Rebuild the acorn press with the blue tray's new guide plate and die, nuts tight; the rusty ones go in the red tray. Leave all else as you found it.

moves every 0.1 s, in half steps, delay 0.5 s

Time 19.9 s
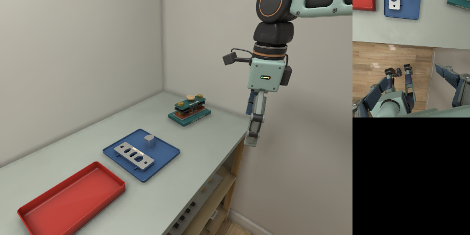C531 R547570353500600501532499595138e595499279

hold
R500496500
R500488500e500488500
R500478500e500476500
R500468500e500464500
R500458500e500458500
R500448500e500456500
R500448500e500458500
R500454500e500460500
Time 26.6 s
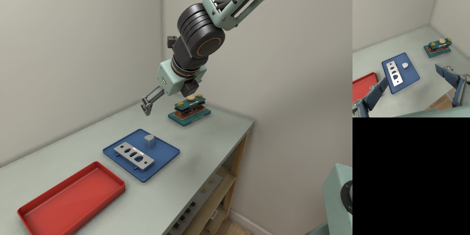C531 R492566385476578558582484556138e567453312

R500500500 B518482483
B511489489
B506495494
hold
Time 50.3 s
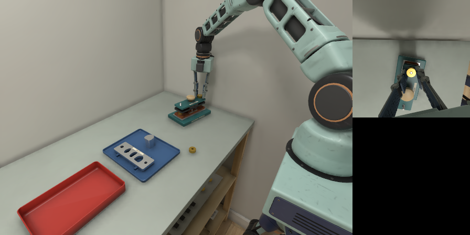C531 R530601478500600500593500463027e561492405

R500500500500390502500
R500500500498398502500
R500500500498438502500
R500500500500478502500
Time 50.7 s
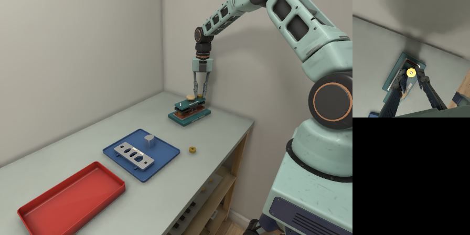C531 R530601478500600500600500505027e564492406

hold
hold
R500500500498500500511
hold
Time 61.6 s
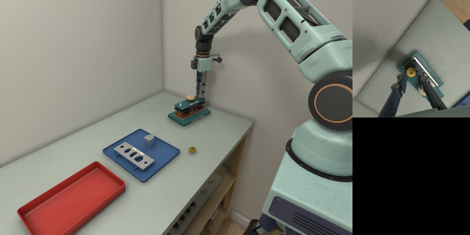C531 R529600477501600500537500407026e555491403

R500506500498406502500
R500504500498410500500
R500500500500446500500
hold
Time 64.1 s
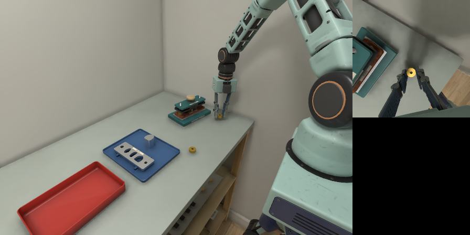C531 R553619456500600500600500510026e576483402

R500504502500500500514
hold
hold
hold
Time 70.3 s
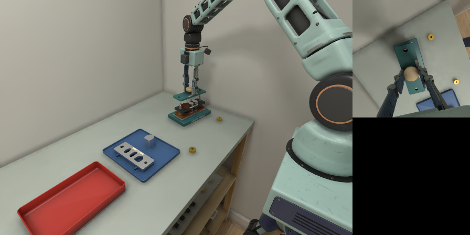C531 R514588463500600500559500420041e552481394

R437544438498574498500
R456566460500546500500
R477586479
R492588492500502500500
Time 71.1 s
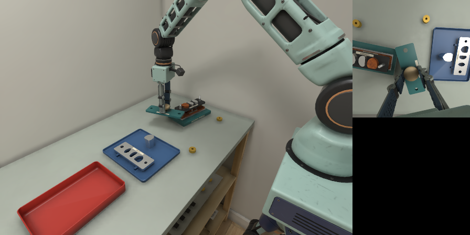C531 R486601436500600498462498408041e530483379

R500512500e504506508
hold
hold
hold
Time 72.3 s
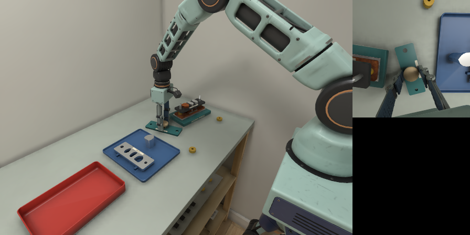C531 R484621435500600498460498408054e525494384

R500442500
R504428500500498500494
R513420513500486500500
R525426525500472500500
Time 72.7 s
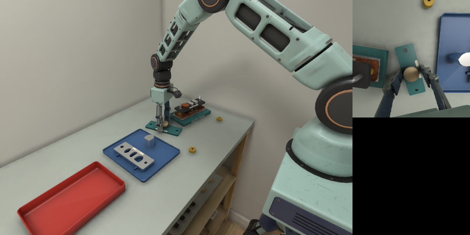C531 R485620435500600498460498408058e525494384

R540444542500450500500
R553464551500430502500
R561476557500420502500
R563480560500418500500
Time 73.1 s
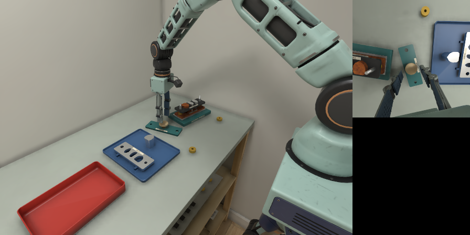C531 R485607435500600498462498408053e528487380

R559486559502420500500
R555494555502422500500
R544514542500442500500e536514536
R530534530500464500500
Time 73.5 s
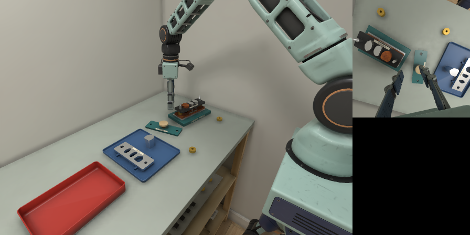C531 R495596445500600499503499400052e537481383

R515538517500482500500
R504530504
R500516500
hold
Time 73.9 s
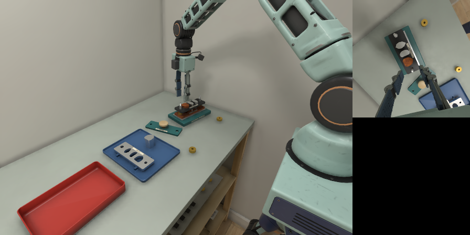C531 R507593458500600500558500418052e547481391

R500500500
hold
hold
hold
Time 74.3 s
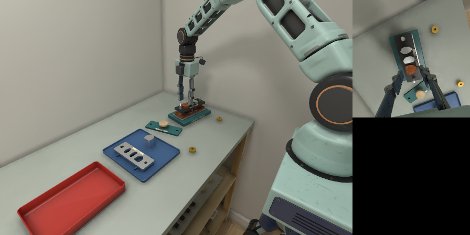C531 R510601461500600500567500426052e549486396

hold
hold
R502510500
R502520500500502500500
R502524500
R500520500
R500512498
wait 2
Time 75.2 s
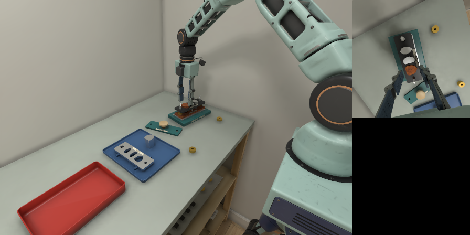C531 R510602461500600500567500426052e549486396

R500500500500500500479
hold
hold
hold
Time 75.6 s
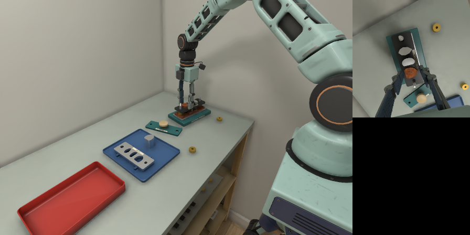C531 R511606460500600500566500425052e548488398

hold
hold
R500500500500500500493
hold
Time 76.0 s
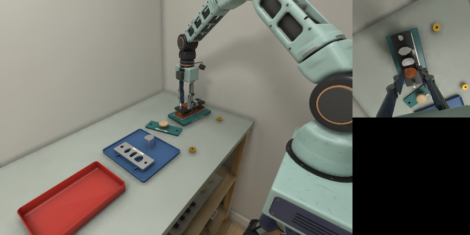C531 R511606460500600500566500425039e548488397

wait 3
R500482500
R500464500
R500446500
R498436500
R491426489500498500500
R477424475500496500500
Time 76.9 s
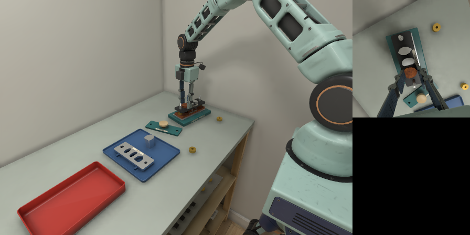C531 R511606460500600500566500425038e548488397

R459448450500488500500
R440478429500480500500
R432498418500478498500
R430502418500480498500e480486469
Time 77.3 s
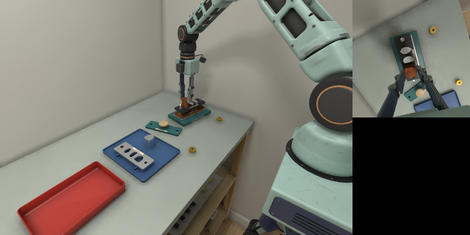C531 R510596460500600500566500425038e550483394

R432504418500480500500
R432504418498480502500
R430504416498480502500
R430504416500480500500
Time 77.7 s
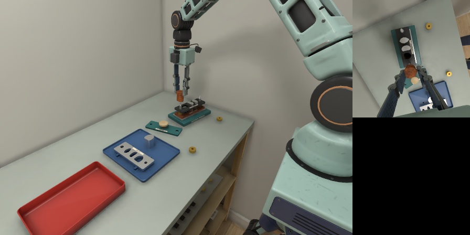C531 R502585450500600500572500431038e549476386

R432504420500480500500
R432504420500478500500
R432504418500478500500
R430504416500480500500
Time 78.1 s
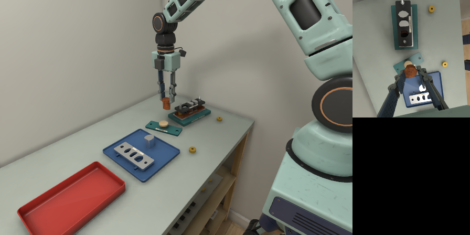C531 R487586432500600501582500443038e543474380

R430504416498480500500
R432504418498480500500
R432502420500480502500e465518478
R430504418500480502500e463522478
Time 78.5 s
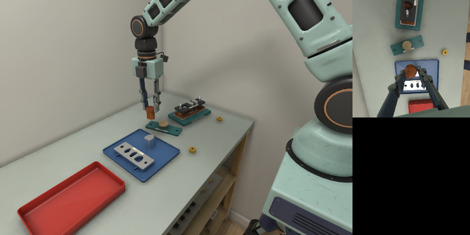C531 R472587414501600501590500457038e536474373

R430504416500480500500e459528474
R432504420500480500500e457530472
R432504418500478500500e456534470
R430504418500478502500e456536468
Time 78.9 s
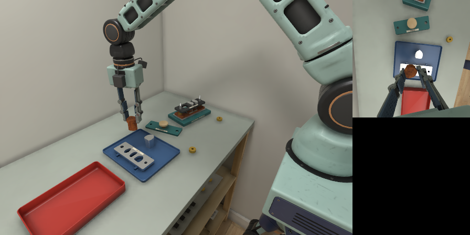C531 R457589396501600500596499471038e528477367

R430506418500480502500e454544465
R434510422500480502500e454548465
R446528433500484502500e456552470
R461546452500488502500
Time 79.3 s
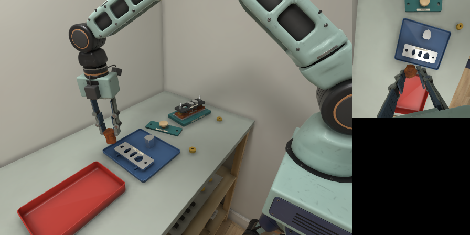C531 R442590377501600501599499486038e519483361

R477546475
R492532492
R500516500
hold
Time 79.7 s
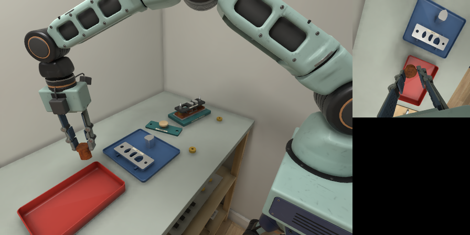C531 R429591362501600501600499500038e509493354

hold
R502498500500500498500
hold
hold
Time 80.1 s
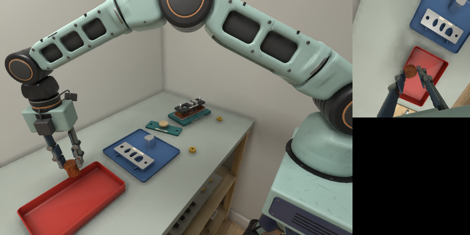C531 R421601353501600501600499507038e504501350

R504510500
R508524500
R510536503
R510540503
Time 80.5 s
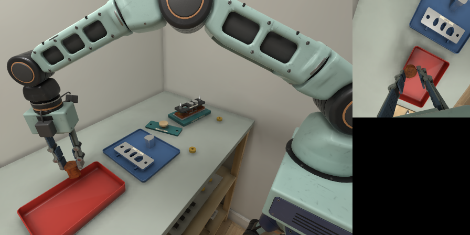C531 R422602353501600501600499507038e503502350

R506530500
R502520500
R500512500
R500510500
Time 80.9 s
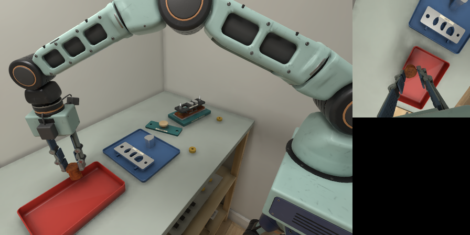C531 R422604353501600501600499507038e503502350

hold
hold
R500504500500500500514
hold
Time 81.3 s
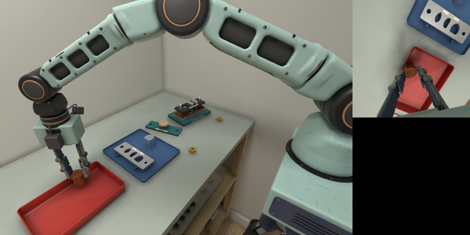C531 R424611353501600501600499507038e502504351

hold
hold
R500500500
hold
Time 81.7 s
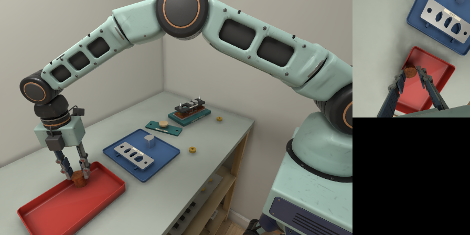C531 R424612353501600501600499507038e502505351

hold
R500484500
R504468506500502500520
R523466527500506500500
R543476552500512500500
R558486569500516500500
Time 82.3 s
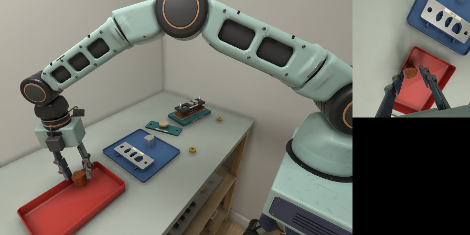C531 R424613353501600501600499507052e502505351

R566492576498518500500e542454544
R568494580498520500500e544458546
R568494582500520500500e542464540
R568494580500518500500
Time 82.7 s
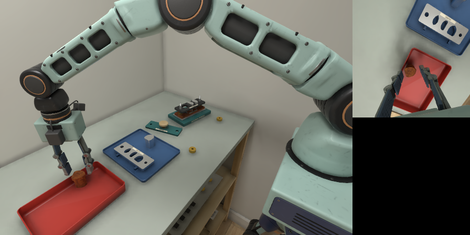C531 R425608355501600501600499505059e504501352

R566494578500518498500
R568494580500520498500
R568494582500520500500
R568492580500518500500
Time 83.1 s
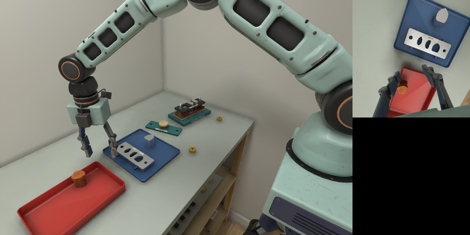C531 R439606372500600500600500492072e513490361

R568494580500518498500
R568494582500518498500
R566494580500518500500e538490534
R566494580500520500500e538492534
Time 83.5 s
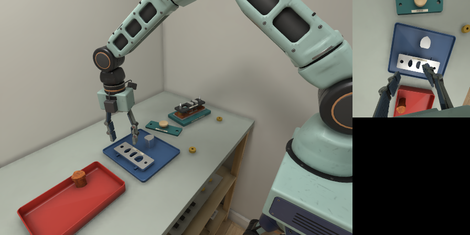C531 R454604390500600501597500477072e522484368

R568494580500520500500e534496530
R568494580500518500500e534498530
R566494580500518500500e532500530
R566494580502520500500e530504530
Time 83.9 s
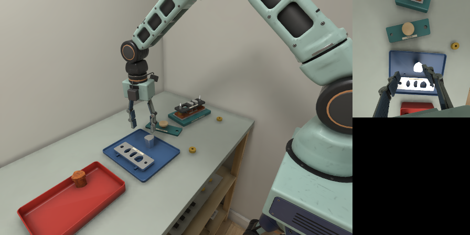C531 R468603408500600500593500464072e530480375

R568496580500520500500
R568494580500518500500
R566494580500518500500
R566494580500520498500
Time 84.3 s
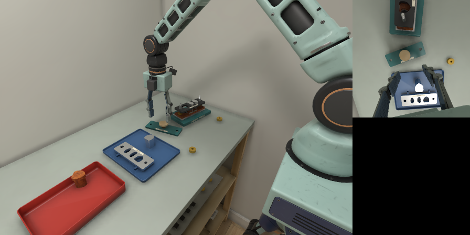C531 R483602425500600500587500451072e538479382

R566494580502518498500
R562496573502516500500
R553500563500514500500
R534510542500510500500
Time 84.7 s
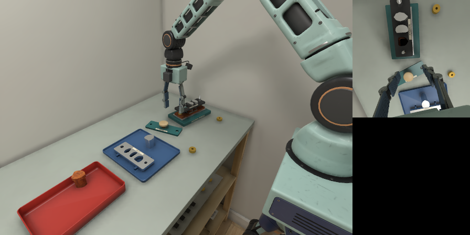C531 R498600443500600500579500439072e545480389

R515518521
R504512506502502500500
hold
hold
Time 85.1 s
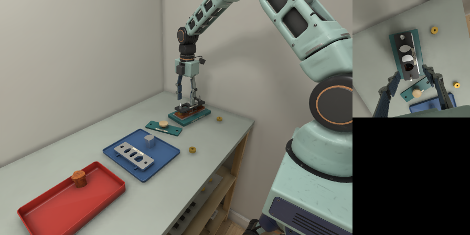C531 R512599460500600500570500429072e551484396

hold
hold
R500514500
R500526500
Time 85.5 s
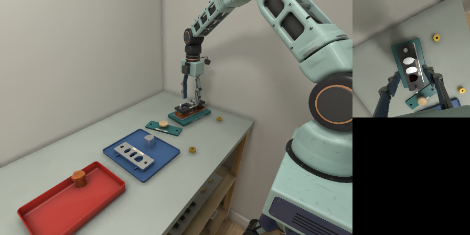C531 R517602466500600500566500425072e552488399

R500532498
R500526500
R500516500
R500504500
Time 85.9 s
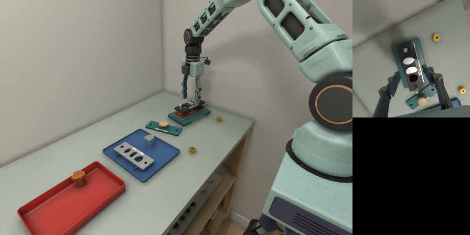C531 R517602466500600500566500425072e552487399

hold
R500498500500500500476
R500500500
hold
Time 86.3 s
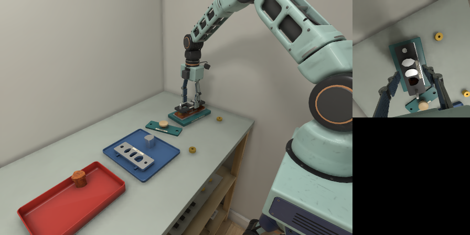C531 R517607466500600500566500425072e551490401

hold
hold
hold
hold
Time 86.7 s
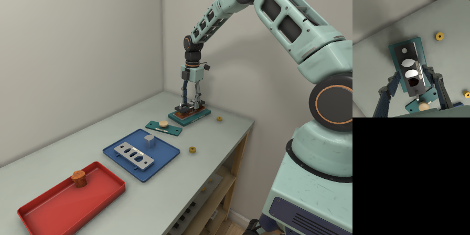C531 R517608466500600500566500425072e551490401

hold
hold
hold
R500484500e508492498
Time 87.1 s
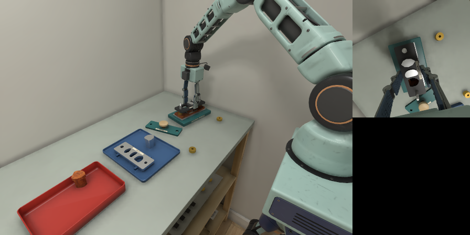C531 R517608466500600500566500425057e551490401

R500464500e510482495
R500442502e511474487
R500428498
R505426482
R512436463
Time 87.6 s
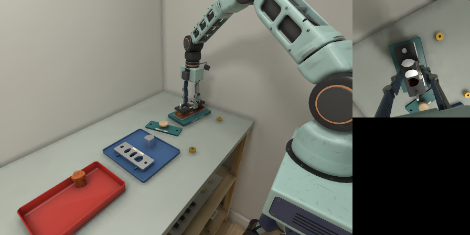C531 R517608466500600500566500425057e551490401

R522472435498500498500
R529508413
R531530404498500498500
R531532404498500498500
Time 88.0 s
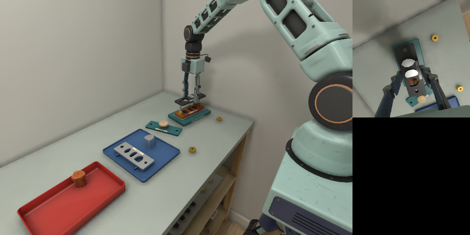C531 R517597466500600500566500425057e554486398

R531538406496500496500
R527544413
R519554437
R512560461
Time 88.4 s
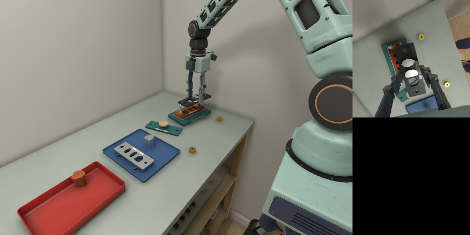C531 R522594450500600500566500425057e557475389

R507552482
R502534496e493522524
R502524500e495518520
R500524500e493518516
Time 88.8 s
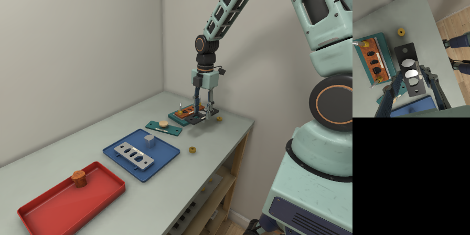C531 R528604431502600499566498425057e557469382

R500524500
R500528498
R500522500
R500514500
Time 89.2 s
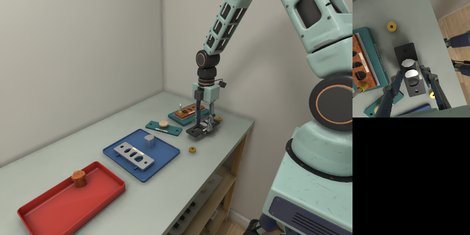C531 R529615428502600498566497425057e555473386

R500504500
hold
hold
R500504500498500498515
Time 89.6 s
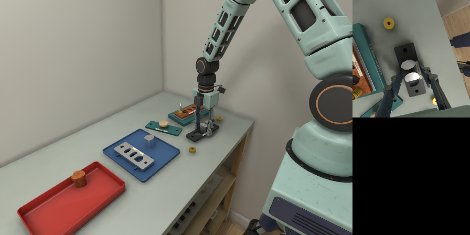C531 R529621428502600498566497425057e553477390

hold
hold
hold
hold
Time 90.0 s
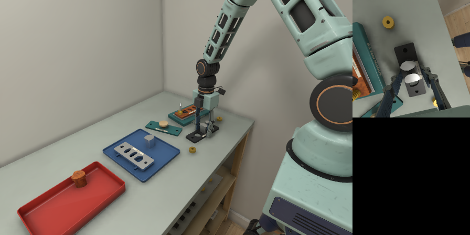C531 R529623428501600499566498425057e553477390

hold
R500488500
R500470500
R500446500
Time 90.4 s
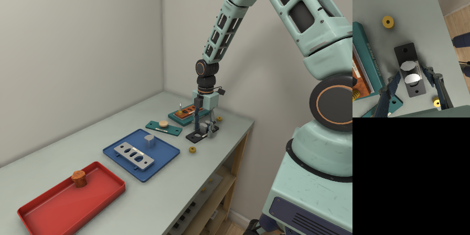C531 R529623428502600498566497425072e552478391

R498434504500500500497
R488446533
R478468565
R473486587500500502500
R471496593
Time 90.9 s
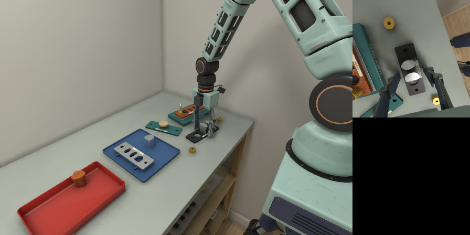C531 R529620428502600498566497425072e553476389

R469498594502500502500
R469500594e493552546
R473502587504500502500
R478504573
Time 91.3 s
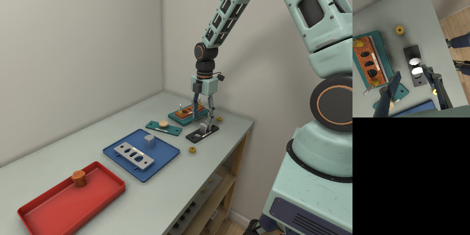C531 R527608435502600499566498425069e555473386

R486512545
R493518522
R498514508
hold
